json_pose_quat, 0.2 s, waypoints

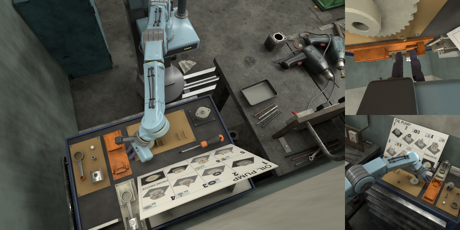R 742 -368 34, 14 -66 -74, 98 20 0, 15. Base. Camera 988 -299 874, -37 17 -91, 35 94 3
{"arm": {"position": [0.742, -0.368, 0.034], "rotation": [0.281, 0.589, 0.723, -0.228], "gripper": 0.015}, "base": [0.000, 0.000, 0.000]}

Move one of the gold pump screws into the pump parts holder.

{"arm": {"position": [0.743, -0.367, 0.027]}}
